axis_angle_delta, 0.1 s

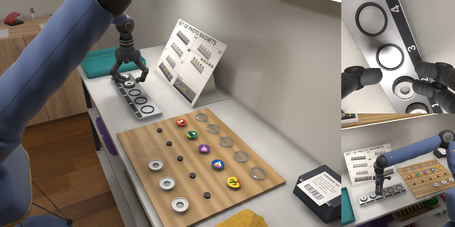R 659 210 72, 1 1 -100, -89 46 0, 44, tips 0 -34 159, 15 32 160, -15 32 161. Base. Camera 338 -868 672, 36 74 -57, 90 -44 0

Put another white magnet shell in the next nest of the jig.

position: -0.9 -5.6 0.1; rotation: 0.01 0.13 -0.99 0.5; thumb: 0.0 0.0 0.0; index: 0.0 0.0 0.0; middle: 0.0 0.0 0.0
base: 0.0 0.0 0.0
